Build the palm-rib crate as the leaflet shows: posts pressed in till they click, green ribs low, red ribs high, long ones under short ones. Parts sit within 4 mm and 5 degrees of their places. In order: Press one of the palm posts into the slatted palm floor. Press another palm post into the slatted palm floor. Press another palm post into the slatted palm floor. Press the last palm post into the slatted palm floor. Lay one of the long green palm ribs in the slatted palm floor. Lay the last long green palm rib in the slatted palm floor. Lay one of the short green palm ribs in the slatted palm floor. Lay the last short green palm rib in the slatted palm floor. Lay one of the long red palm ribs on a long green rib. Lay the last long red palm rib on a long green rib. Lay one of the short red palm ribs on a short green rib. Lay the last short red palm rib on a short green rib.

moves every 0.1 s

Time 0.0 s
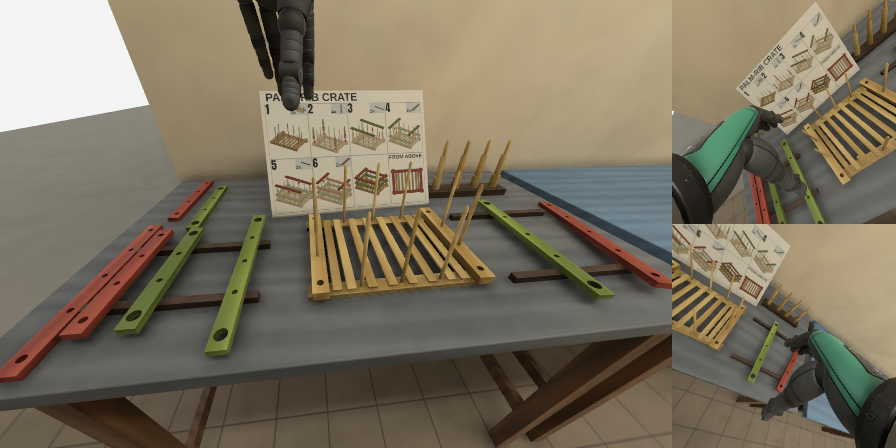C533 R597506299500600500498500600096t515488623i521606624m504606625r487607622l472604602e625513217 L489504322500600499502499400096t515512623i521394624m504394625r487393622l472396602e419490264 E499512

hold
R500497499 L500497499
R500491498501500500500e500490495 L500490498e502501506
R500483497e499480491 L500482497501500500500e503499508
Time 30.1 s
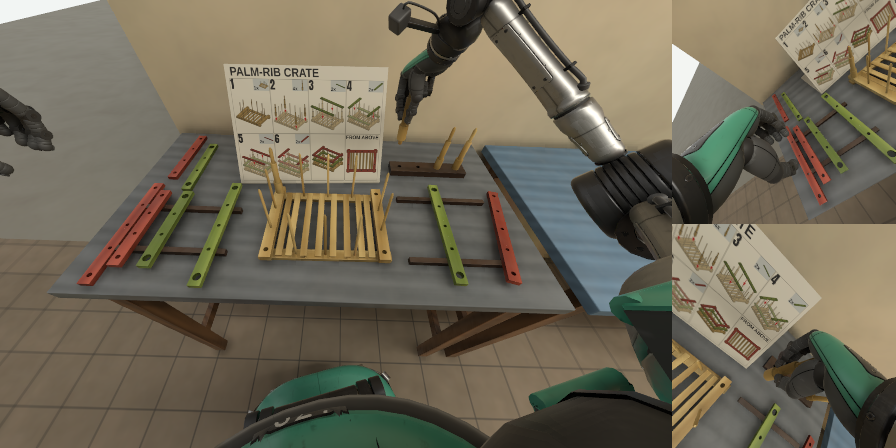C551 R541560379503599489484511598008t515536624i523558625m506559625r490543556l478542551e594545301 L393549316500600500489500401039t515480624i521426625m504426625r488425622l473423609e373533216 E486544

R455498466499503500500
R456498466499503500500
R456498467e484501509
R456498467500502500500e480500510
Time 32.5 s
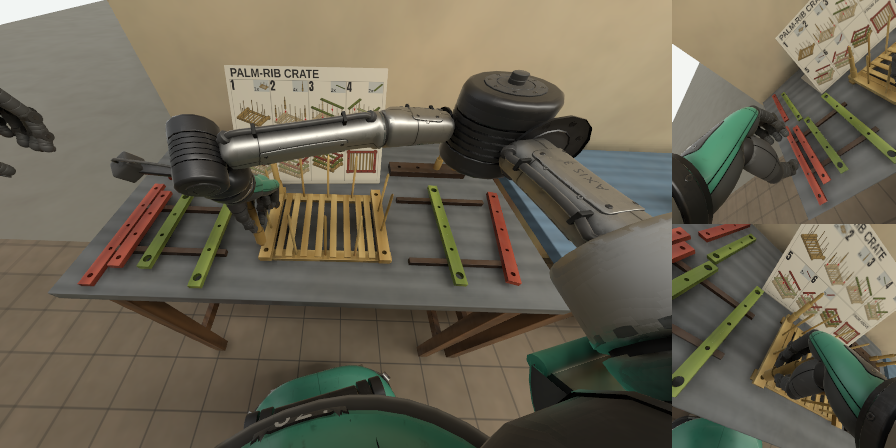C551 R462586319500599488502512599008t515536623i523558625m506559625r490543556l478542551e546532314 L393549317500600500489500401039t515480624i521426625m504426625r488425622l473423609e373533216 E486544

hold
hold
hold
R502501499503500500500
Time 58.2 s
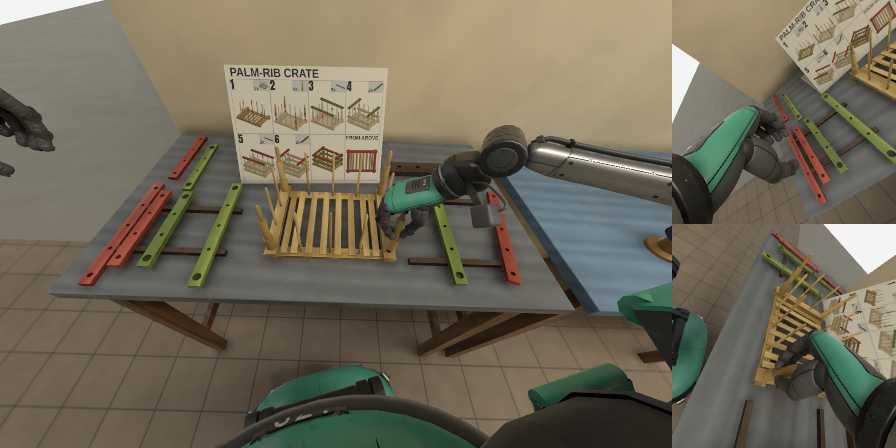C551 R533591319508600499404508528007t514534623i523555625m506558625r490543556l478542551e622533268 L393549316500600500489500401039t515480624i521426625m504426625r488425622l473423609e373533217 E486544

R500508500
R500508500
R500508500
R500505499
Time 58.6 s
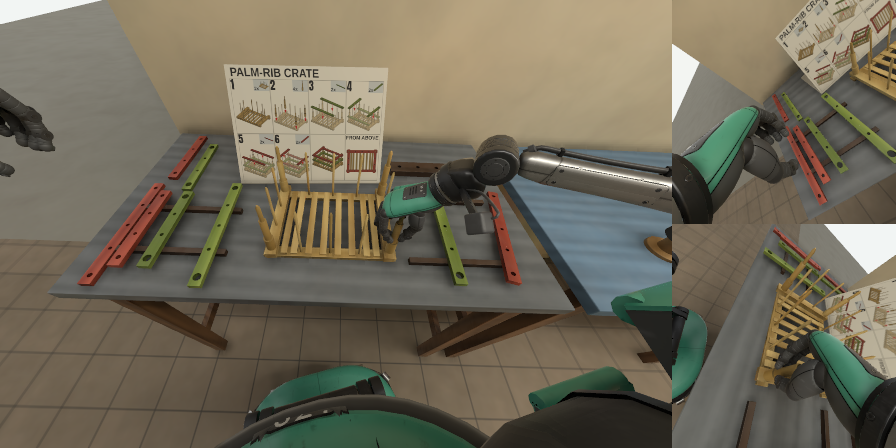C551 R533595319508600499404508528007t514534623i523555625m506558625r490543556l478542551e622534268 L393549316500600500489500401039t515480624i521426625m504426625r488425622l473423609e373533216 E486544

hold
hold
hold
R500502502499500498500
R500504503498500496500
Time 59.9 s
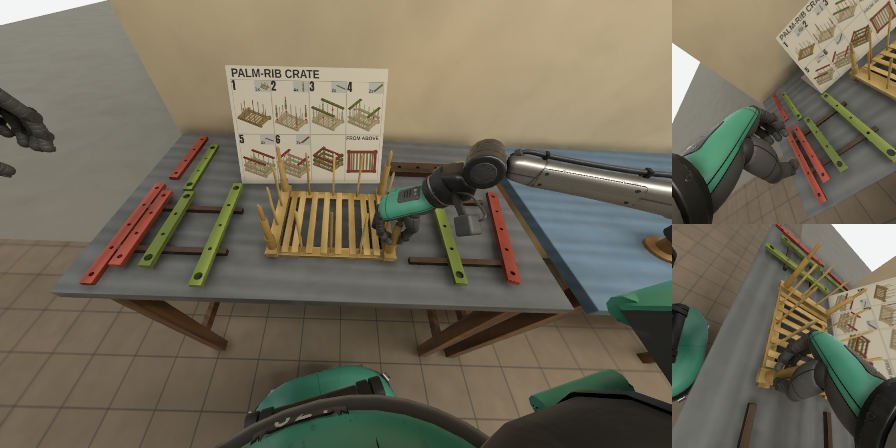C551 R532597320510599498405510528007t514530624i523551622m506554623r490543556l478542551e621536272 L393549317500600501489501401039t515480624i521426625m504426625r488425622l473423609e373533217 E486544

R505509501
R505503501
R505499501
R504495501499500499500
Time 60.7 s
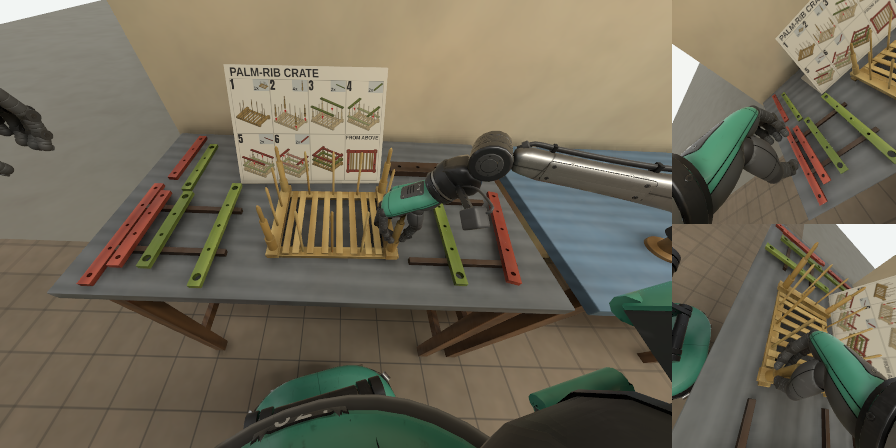C551 R533595319511599497405512528007t514533624i524554624m506557624r490543556l478542551e621535270 L393549316500600500489500401039t515480624i521426625m504426625r488425622l473423609e373533216 E486544

Ri498495498
Rt502513496i498494498
R500499500
hold
R500500500t502510497i499496498m500496498
R500503500t501503499i500499499m500499499
Rt500499500i500501500m500501500
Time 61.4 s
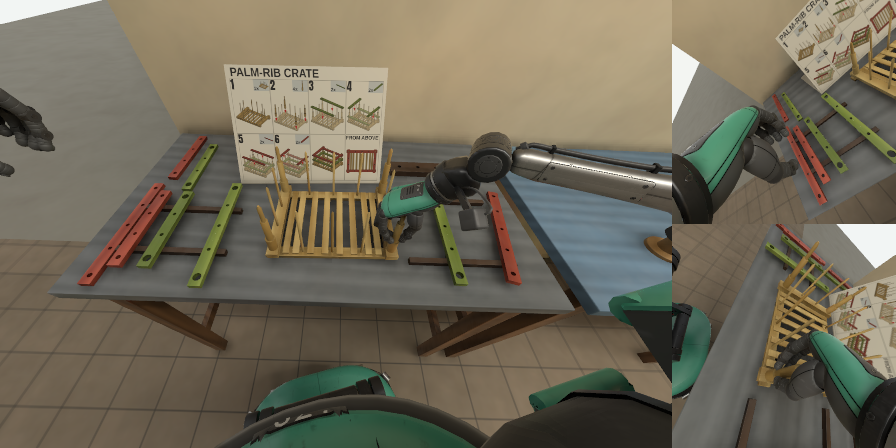C551 R533596320511599497405512528009t514532624i524554624m506557624r490543556l478542551e621535270 L393549316500600500489500401039t515480624i521426625m504426625r488425622l473423609e373533216 E486544

R500490500t500499500i500501500m500502500
R499475500t500499500i500502500m500502500
R499465500t500498500i500503500m500503500
R500462500t500495500i500508501m500506501r500499501l500499501
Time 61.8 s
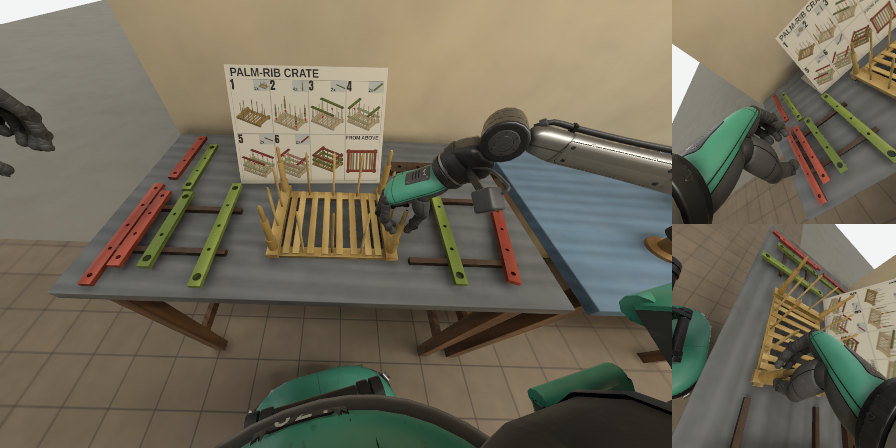C551 R533587320511599497405512528014t514529624i524556624m506559624r490543556l478542551e621534270 L393549316500600500489500401039t515480624i521426625m504426625r488425622l473423609e373533216 E486544

R500462500t501489500i500514501m500512501r500500503l501497503
R500465500t501490500i500515501m500513501r500498506l500499504
R500472500t501494500r500499503l500499503
R500480500i500505500r500497504l500499505
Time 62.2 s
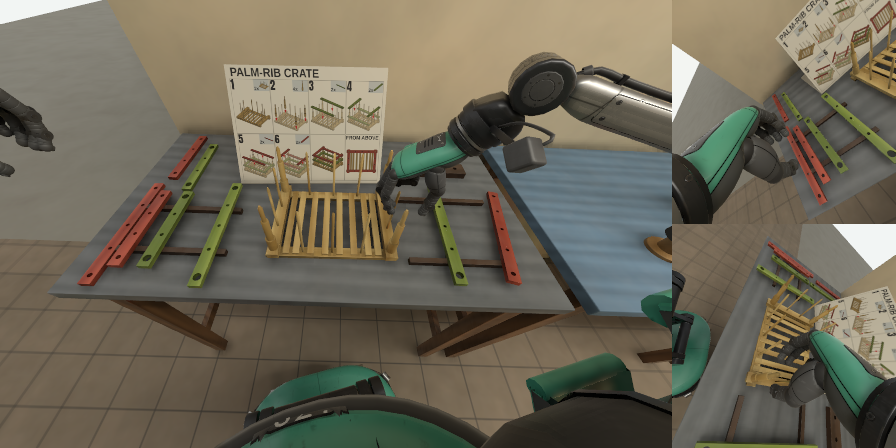C551 R533572319511599497405512528039t515519624i524573625m506574626r490541561l478540555e621532271 L393549316500600500489500401039t515480624i521426625m504426625r488425622l473423609e373533216 E486544

R500489500r500498504l501499504
R500496500l501500504
Rm501500500
Rr500501501
Rr500501501
hold
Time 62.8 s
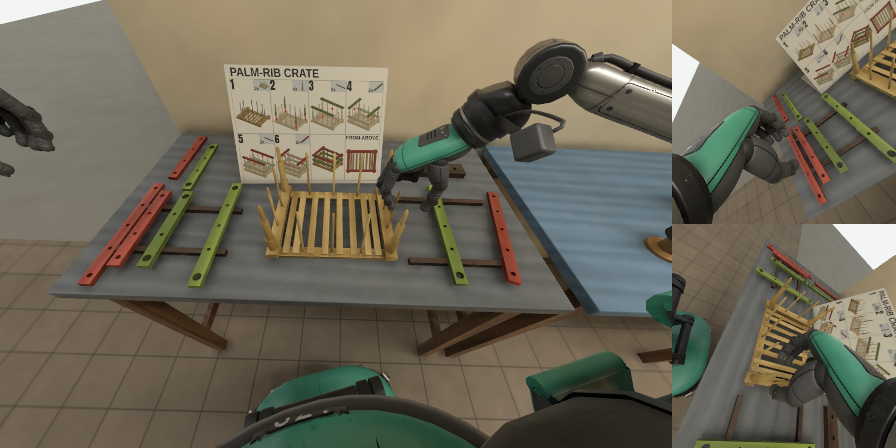C551 R533570320511599497405512528040t515519624i524574625m507574626r490540566l479539559e621532271 L393549316500600500489500401039t515480624i521426625m504426625r488425622l473423609e373533216 E486544

Ri500502501m500501500
Rt500493501i500510502m499505501r500499505l500499501
Rt500482501i499519501m499516501r499501525l501497513
Rt500474499i498526498m498525500r497526550l499509538
Rt500477498i497518498m498525499r497556549l493542546
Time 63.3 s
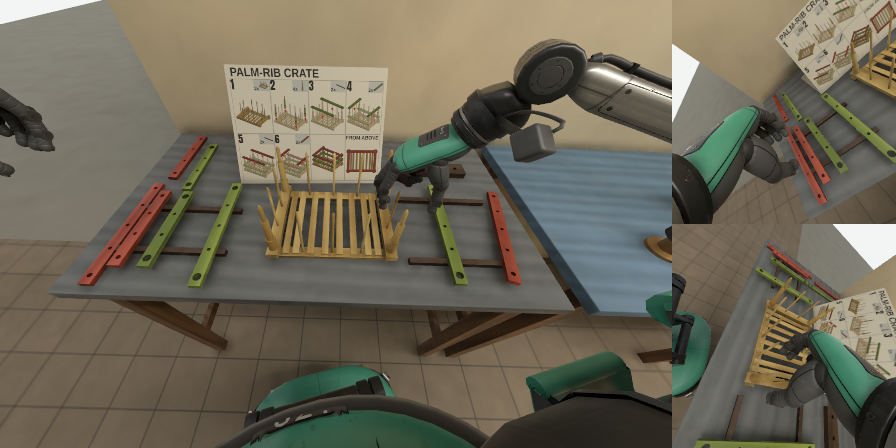C551 R533570319511599497405512528075t515502626i523594627m506590627r489542596l480536578e621532271 L393549316500600500489500401039t515480624i521426625m504426625r488425622l473423609e373533216 E486544

Ri498512497r499557527l491562528
Rm499507499r500536505l495550505
Rr500519498l499526493
Rt500499500l500511495
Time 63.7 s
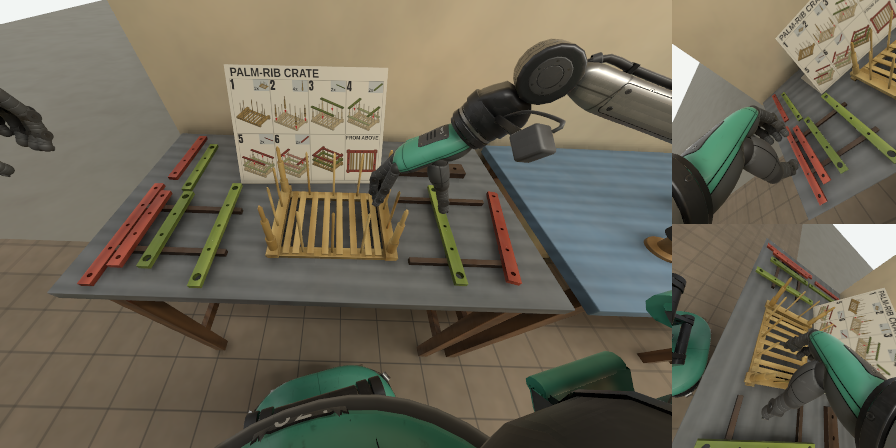C551 R533570319511599497405512528096t515489623i521602625m504606626r488601623l472599605e621532271 L393549316500600500489500401039t515480624i521426625m504426625r488425622l473423609e373533216 E486544

R501494501t500509501i500497500m500495500r500495499l501489504
R504485502t500515501i500491500m500489500r500489500l500489505
R513485506500497501500t500513501m500489500r500489500l500490504
R527496513501494503500t500508501i501494499m500489500r500489500l500492500
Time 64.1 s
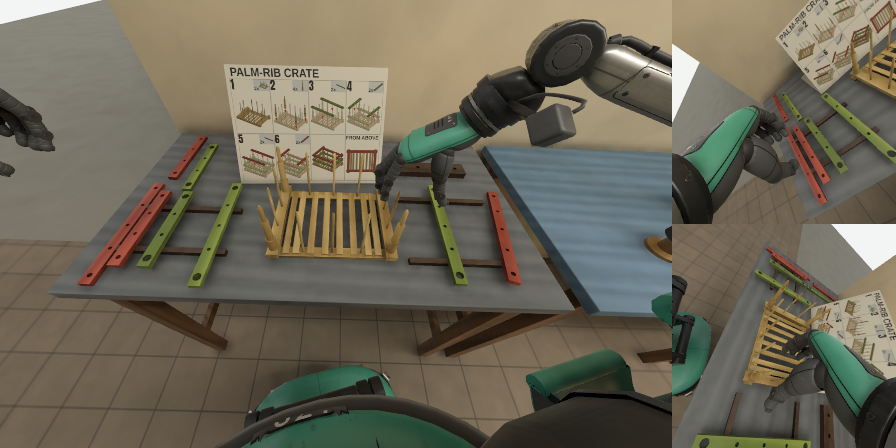C551 R535566320511599497405512527083t515498624i520594627m504598626r487596622l473589609e621531270 L393549316500600500489500401039t515480624i521426625m504426625r488425622l473423609e373533216 E486544

R539509518501492504500i501493499m500488500r500489500l500490500
R544517520501492504500t500502498i500490500m500488500r500489500l500491499
R544519520500491503500t500507499i500489500m500488500r500489500l500497500
R543520520500491503500t500509500i500489500m500489500r500495500l500498500
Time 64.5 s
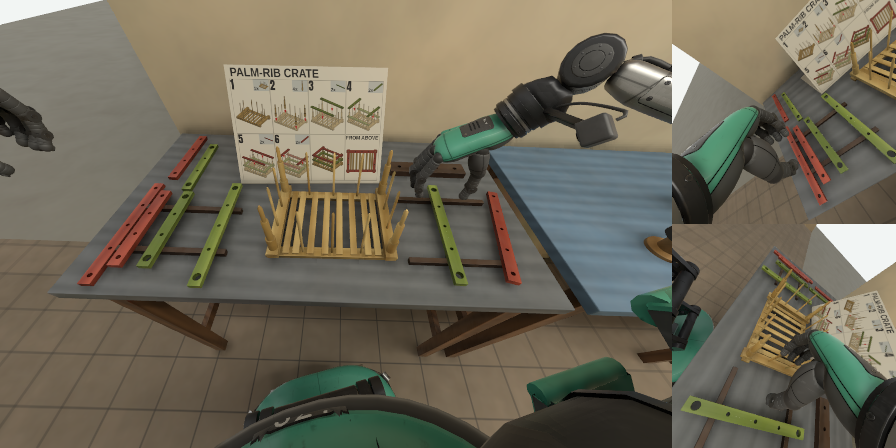C551 R552571329505600499401506515061t515506625i521582626m504581626r488581622l473578609e624530263 L393549316500600500489500401039t515480624i521426625m504426625r488425622l473423609e373533217 E486544

R541523519501491503500t500511500i500496500m500495500r500495500
R538527518501492503500t500505500i500499500m500499500r500497500
R530532514500494502500t500503499i500497499m500498499
R521536509500496501500t500501500i500497500m500498500
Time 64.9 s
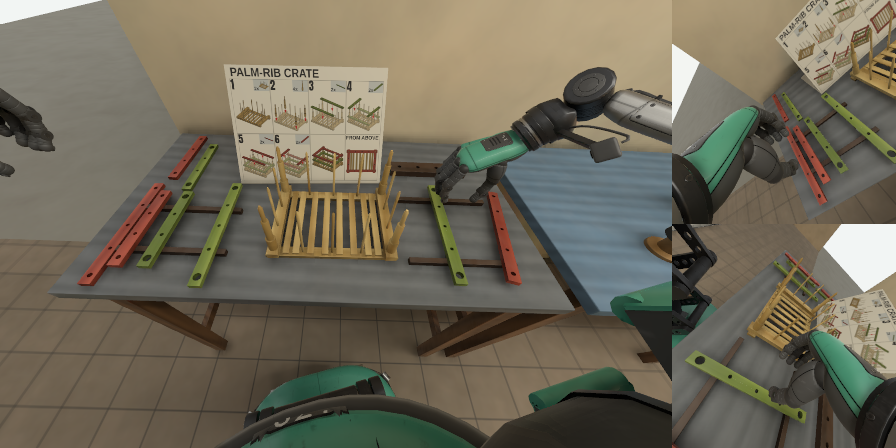C551 R568582336501600499400501503046t515515624i521577625m504576625r488576622l473577609e624531263 L393549316500600500489500401039t515480624i521426625m504426625r488425622l473423609e373533216 E486544

R512533505501497501500t500501500i500499500m500499500
R505525502t501507500i500497500m500498500
R501516500t500502500i500499500m501500500
R500508500500500499500t500504500i500498500m500499500
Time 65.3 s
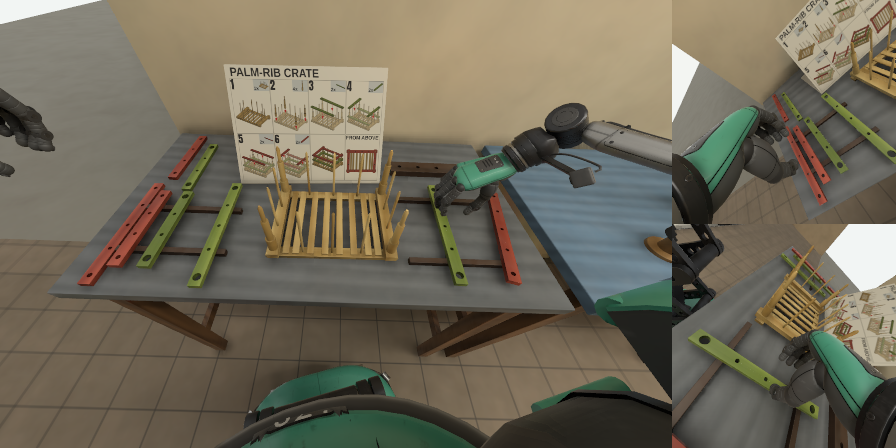C551 R571593338499600500400499501040t515519624i521574625m504574625r488575622l473577609e624532264 L393549316500600500489500401039t515480624i521426625m504426625r488425622l473423609e373533216 E486544

R500504500t499500500i500501500m500501500
hold
Rt500499500
hold
hold
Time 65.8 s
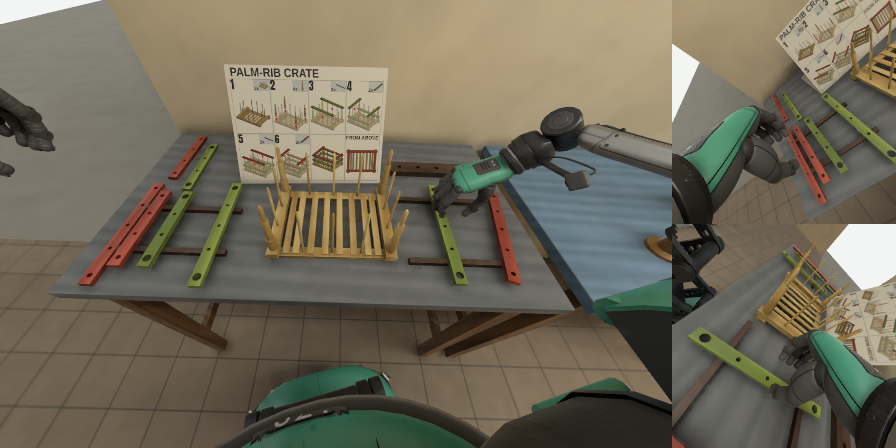C551 R571595338500600500400500501040t515519624i521574625m504575625r488575622l473577609e623532264 L393549316500600500489500401039t515480624i521426625m504426625r488425622l473423609e373533216 E486544

R500508500
R499518500501499500500
R499525500
R500526500501499500500
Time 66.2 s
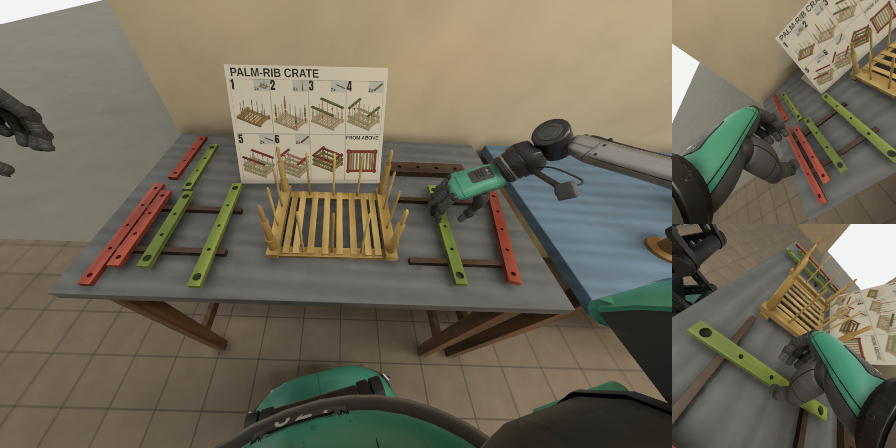C551 R571601338500600501400500500040t515519624i521574625m504575625r488575622l473577609e623534265 L393549316500600500489500401039t515480624i521426625m504426625r488425622l473423609e373533216 E486544

R500523499
R500518499
R500510500
hold
